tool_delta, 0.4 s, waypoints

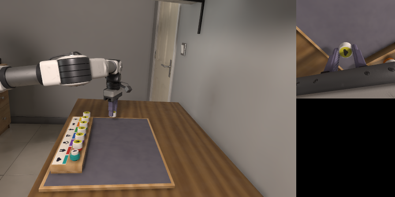R -139 383 1027, 1 100 1, -28 1 -96, 32. Base. Camera 459, 2 28 96, 100 -9 0

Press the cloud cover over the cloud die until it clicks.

R511593470500500499468 B499500500
